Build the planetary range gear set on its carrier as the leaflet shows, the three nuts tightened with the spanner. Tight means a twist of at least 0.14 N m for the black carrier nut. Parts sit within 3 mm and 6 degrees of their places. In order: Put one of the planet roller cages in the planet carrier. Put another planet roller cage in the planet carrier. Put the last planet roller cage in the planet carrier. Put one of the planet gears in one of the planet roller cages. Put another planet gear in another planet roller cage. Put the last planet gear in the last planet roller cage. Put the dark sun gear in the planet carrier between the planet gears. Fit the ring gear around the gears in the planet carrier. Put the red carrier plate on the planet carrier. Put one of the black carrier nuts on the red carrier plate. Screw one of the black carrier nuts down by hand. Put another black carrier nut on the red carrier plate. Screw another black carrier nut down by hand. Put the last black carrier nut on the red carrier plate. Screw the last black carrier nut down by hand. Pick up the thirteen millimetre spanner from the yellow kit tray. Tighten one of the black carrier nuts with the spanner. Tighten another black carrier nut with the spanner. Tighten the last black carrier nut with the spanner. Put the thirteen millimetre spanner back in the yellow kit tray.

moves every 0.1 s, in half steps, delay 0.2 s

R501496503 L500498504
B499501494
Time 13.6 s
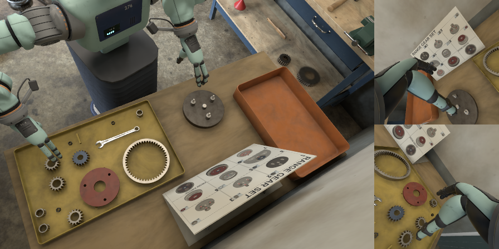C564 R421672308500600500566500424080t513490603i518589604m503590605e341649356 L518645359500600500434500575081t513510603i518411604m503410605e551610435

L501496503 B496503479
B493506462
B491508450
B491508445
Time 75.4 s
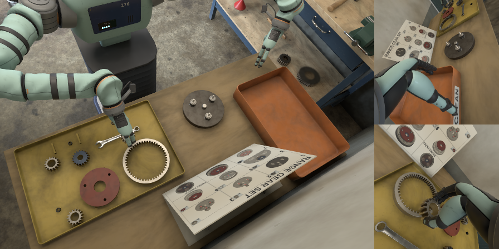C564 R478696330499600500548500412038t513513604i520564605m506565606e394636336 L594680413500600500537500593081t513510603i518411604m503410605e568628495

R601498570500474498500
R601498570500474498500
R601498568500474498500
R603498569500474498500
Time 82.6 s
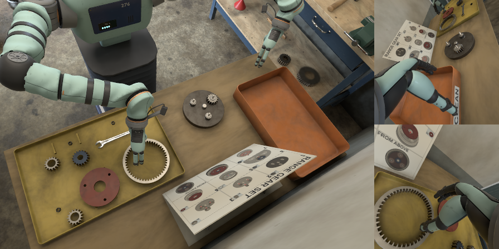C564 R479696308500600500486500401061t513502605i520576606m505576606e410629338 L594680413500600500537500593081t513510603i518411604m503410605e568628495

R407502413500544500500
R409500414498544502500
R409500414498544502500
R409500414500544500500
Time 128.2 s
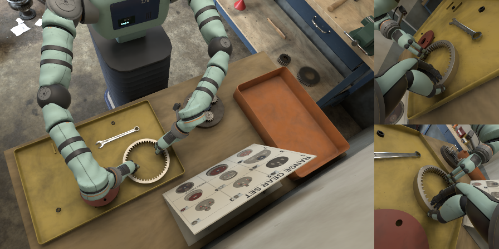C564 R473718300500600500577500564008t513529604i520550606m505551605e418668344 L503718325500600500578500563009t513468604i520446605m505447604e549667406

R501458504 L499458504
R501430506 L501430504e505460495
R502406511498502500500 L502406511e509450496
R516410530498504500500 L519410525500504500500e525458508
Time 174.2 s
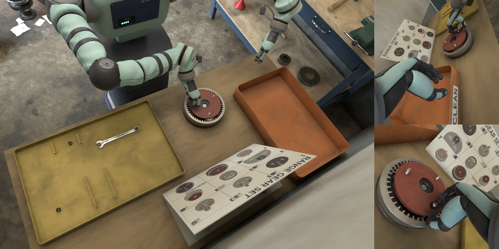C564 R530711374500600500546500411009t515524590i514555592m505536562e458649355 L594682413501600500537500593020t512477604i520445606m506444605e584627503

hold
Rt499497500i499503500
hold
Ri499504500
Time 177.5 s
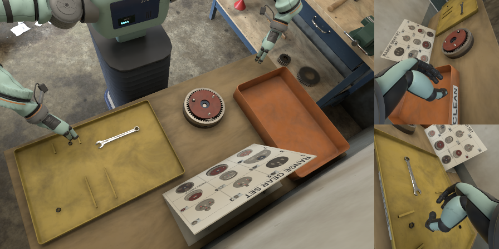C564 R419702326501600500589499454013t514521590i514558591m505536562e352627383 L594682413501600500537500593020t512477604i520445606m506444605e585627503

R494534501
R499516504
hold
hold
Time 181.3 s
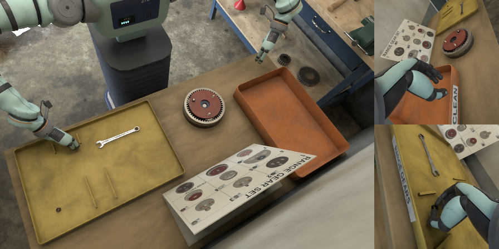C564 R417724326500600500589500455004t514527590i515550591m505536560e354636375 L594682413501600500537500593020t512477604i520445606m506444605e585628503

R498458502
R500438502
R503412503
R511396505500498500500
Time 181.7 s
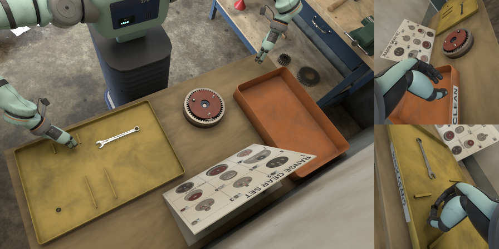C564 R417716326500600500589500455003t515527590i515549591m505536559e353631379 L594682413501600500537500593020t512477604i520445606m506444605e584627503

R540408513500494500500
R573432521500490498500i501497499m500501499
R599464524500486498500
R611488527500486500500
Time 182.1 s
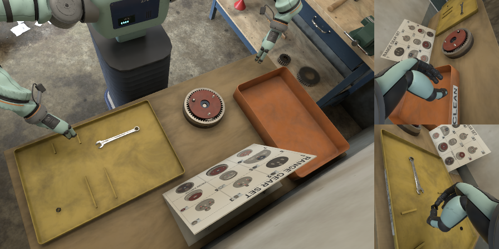C564 R426697328500600500591500459003t515527590i515549591m505537558e353627382 L594682413501600500537500593020t512477604i520445606m506444605e585628503

R614496530500486500500e543540426
R614496530500484498500e557536423
R614496532500484498500
R614498532500486498500
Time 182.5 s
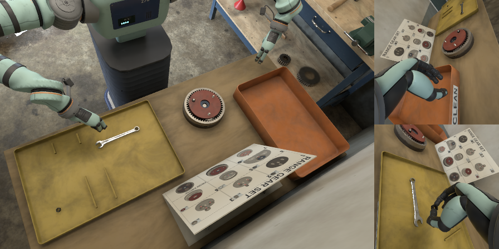C564 R451696334499600500595501470004t515527590i516549591m505537558e362636366 L594682413501600500537500593020t512477604i520445606m506444605e584628503

R614498532498486498500
R614498532498486498500
R614500530500484498500
R612500530500484500500
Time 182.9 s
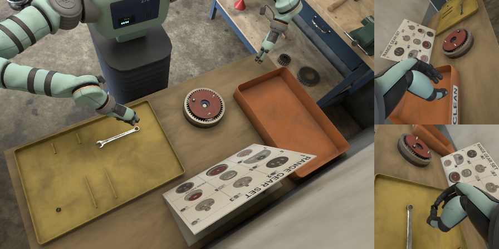C564 R477696341500600500598500481004t515527590i516549591m505537558e381644351 L594682413501600500537500593020t512477604i520445606m506444605e584627503

R612500531498486500500e612516466
R612500531498486498500e614514477
R612500531500484498500e612516486
R612500530500486498500
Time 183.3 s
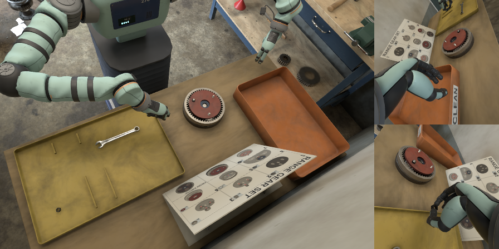C564 R502696348499600500600501492004t515527590i516549591m505537558e406647343 L594682413501600500537500593020t512477604i520445606m506444605e584627503

R613502528498486498500
R612502530499486496500
R608502529501486496500
R601506525500486498500
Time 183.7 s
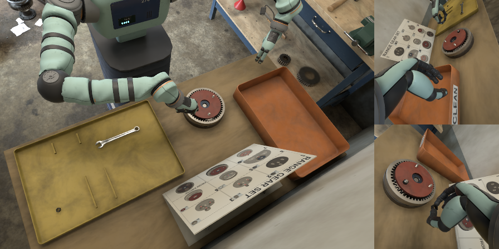C564 R528697354499600500600501504004t515527590i516549591m505537558e432650344 L594682413501600500537500593020t512477604i520445606m506444605e584627503

R578524520498490498500
R548542513499494496500
R521540505
R502530498
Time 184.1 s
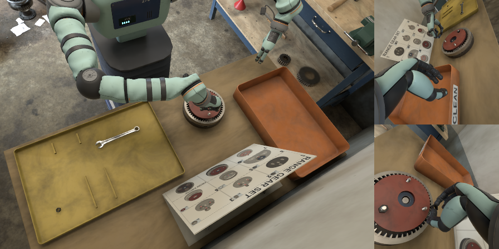C564 R546703359499600500599501512004t515527590i516549591m505537558e450656351 L595682413501600500537500593020t512477604i520445606m506444605e584627503

R496516499
hold
hold
hold
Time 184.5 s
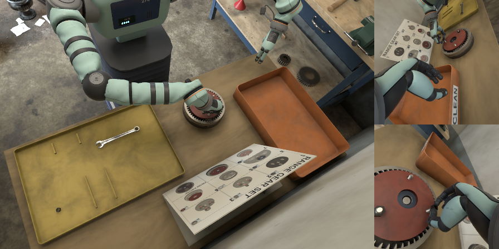C564 R547707359500600500599500512004t515527590i516549591m505537558e451659352 L594682413501600500537500593020t512477604i520445606m506444605e584627503

hold
hold
R494498501
R494496501
hold
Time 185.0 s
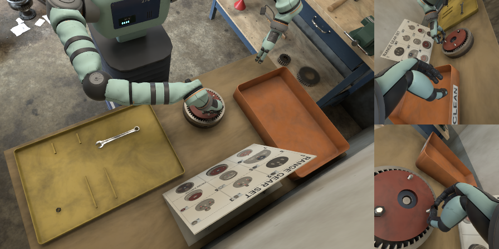C564 R547707359500600500599500512004t515527590i516549591m505537558e451659351 L594682413501600500537500593020t512477604i520445606m506444605e584627503

hold
hold
R498502500500498502500
R498508500
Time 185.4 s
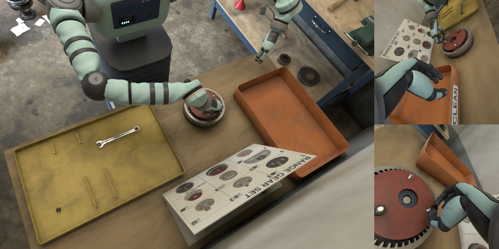C564 R547707359500600500599500512004t515527590i516549591m505537558e450659351 L594682413501600500537500593020t512477604i520445606m506444605e584627503

R498508502498500500500
R496506501
R496506501
R498506502
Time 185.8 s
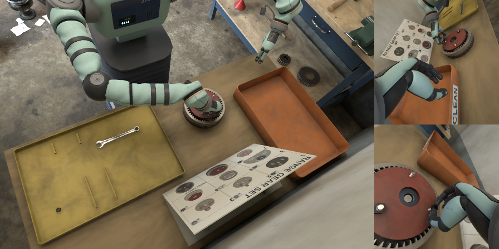C564 R547709359500600499599501513004t515527590i516549591m505537558e451660352 L594682413501600500537500593020t512477604i520445606m506444605e584627503

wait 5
R498498502
hold
hold
R498498502500504500500t500505499i500496498m500500499
R498498502500516500500t501506498i501494497m500500498
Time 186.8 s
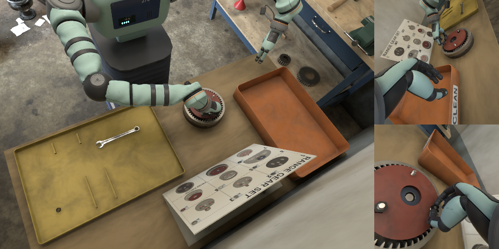C564 R547711359500600500599500513004t515526590i516549591m505537558e451661352 L594682413501600500537500593020t512477604i520445606m506444605e584627503

R496498501500552500500t501507498m500500498
R494498501500588500500m500500498
R493496503500604500500m500500498
R495496503498610500500m500500498
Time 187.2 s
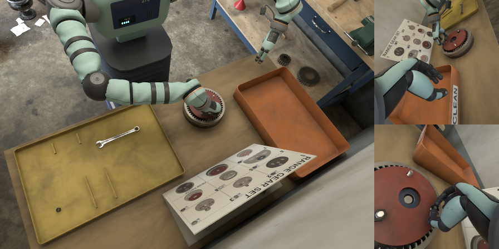C564 R547711359499600500599501485003t514527590i516548591m505537556e452656352 L594682413501600500537500593020t512477604i520445606m506444605e584627503

R496496501498612500500e566470542
R495496503498612500500
R495496503496612499500
R495496503496608501500
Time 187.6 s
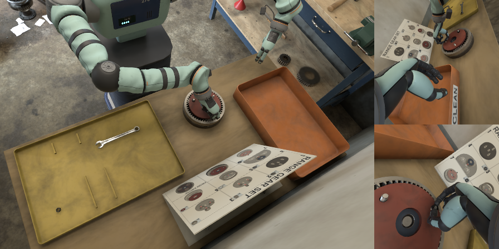C564 R546711359500600501555501417002t514528590i516548591m505537554e464650359 L594682413501600500537500593020t512477604i520445606m506444605e584627503

R497496503498570502500
hold
hold
Rt502505498m500500499
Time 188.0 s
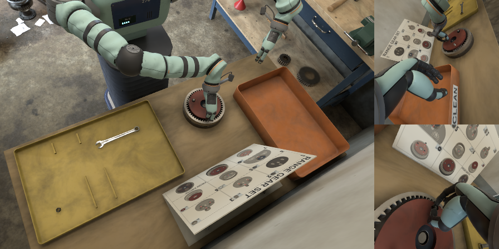C564 R546711359500600500496500400003t514528590i516548591m505537554e474649370 L595682413501600500537500593020t512477604i520445606m506444605e584627503

Rt501502499i500498499
Rt500499500i500501500m500500501
Rt500499500m500500501
Rt500498500i500502500
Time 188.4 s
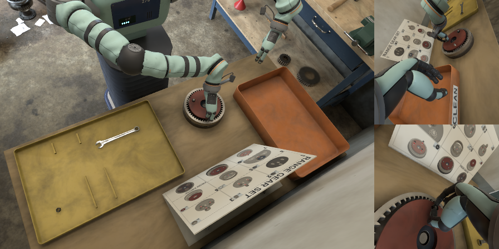C564 R546711359500600500496500400004t514526591i516549592m505537553e475649370 L594682413501600500537500593020t512477604i520445606m506444605e584627503

Rt500498500i500502500
Rt500496501i500504500
Rt500497500i500505500m500500501
Rt500499500i499503500m500499504
Ri499502500m500500505
Rt501501500m500500505
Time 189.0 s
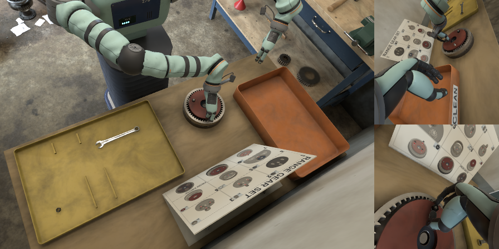C564 R546711359500600500496500400011t514522591i516554592m505537554e475649370 L594682413501600500537500593020t512477604i520445606m506444605e584627503

Ri499500500m500500505
Ri499500500
hold
hold
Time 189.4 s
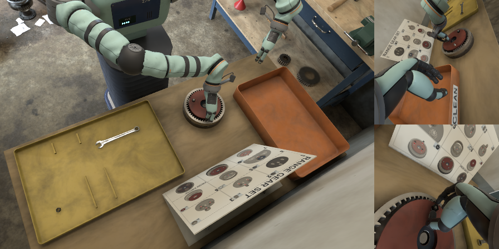C564 R546711359500600500496500400010t514523591i515555592m505537561e475649370 L594682413501600500537500593020t512477604i520445606m506444605e584627503

R485498495500502500500
R480500489
R506498491
R531498499
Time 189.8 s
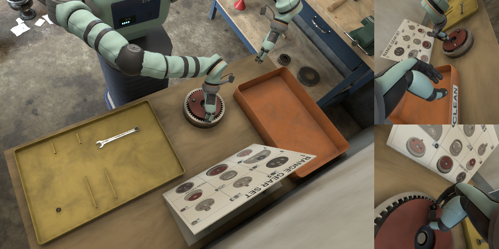C564 R544711358500600500495500400010t515523591i514555592m505536562e473649368 L594682413501600500537500593020t512477604i520445606m506444605e584627503

R527498514
R508498528t501502499
R476496523
R456496506
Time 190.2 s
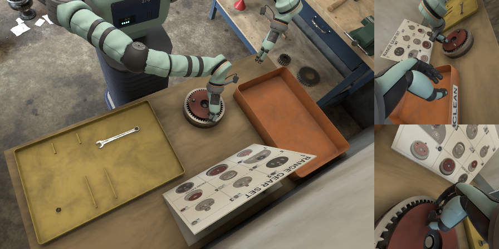C564 R549711361499600500495500400010t515523591i514555592m505536562e477650374 L595683413501600500537500593020t512477604i520445606m506444605e584627503

R462496487
R485496476
R519498480
R540498495
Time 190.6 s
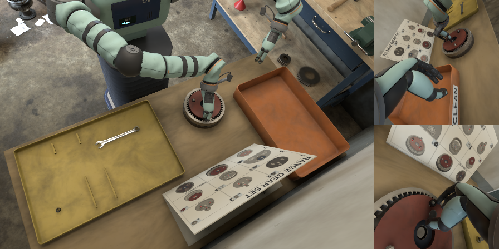C564 R543711358500600500495500400010t515524590i514556592m505537562e473649368 L594682413501600500537500593020t512477604i520445606m506444605e584627503

R529496515
R506498528
R475498521
R454496506
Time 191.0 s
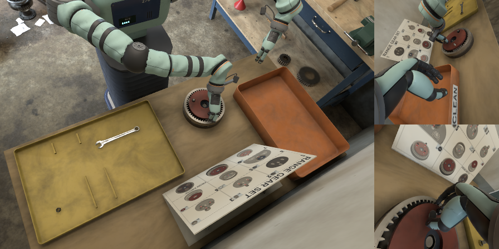C564 R549711361499600500495500400010t515523591i514556592m505537562e477651374 L595683413500600500537500593020t512477604i520445606m506444605e584627503

R462496487
R487496477
R519496480
R540498495
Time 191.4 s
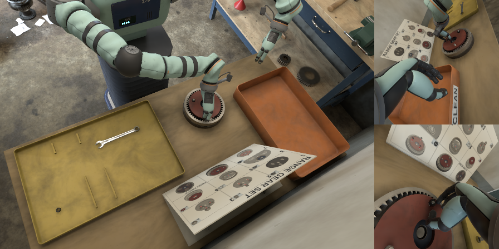C564 R543711358500600500495500400010t515524591i514556592m505537562e473649368 L594682413501600500537500593020t512477604i520445606m506444605e584627503

R529498515
R506498528
R475496521
R456496506
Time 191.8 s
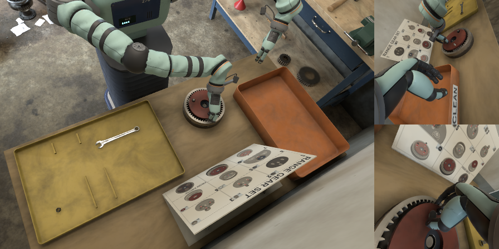C564 R549712361499600500495500400010t515523591i514555592m505537562e477651374 L595683413501600500537500593020t512477604i520445606m506444605e584627503

R464496488
R485496476
R519498480
R540498495
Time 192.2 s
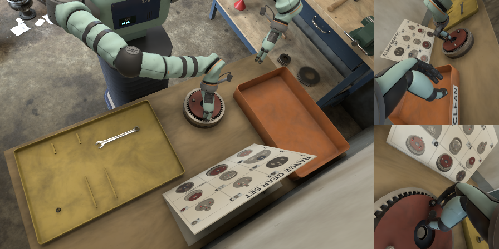C564 R543711358500600500495500400010t515524591i514556592m505537562e473649368 L594682413501600500537500593020t512477604i520445606m506444605e584627503

R527496514t501501500
R506498528t501502499
R477498521
R456496506
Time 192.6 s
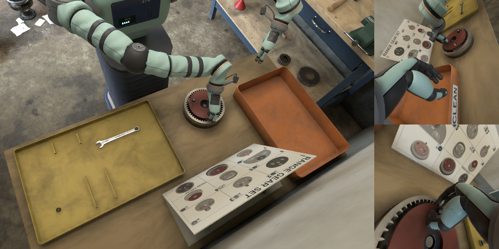C564 R549712361499600500495500400010t514523591i514555592m505537562e477651374 L595683413501600500537500593020t512477604i520445606m506444605e584627503

R462496487
R485498476
R519498480
R540498495
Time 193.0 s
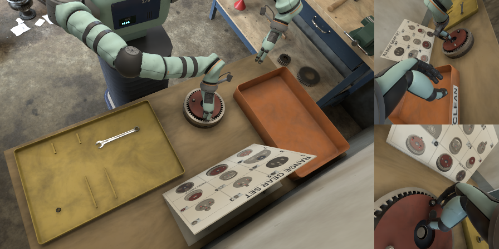C564 R543711358500600500495500400010t515524590i514555592m505537562e473650368 L594682413501600500537500593020t512477604i520445606m506444605e584627503

R529496515t501501500
R506498526t502502500
R475498521
R455496508
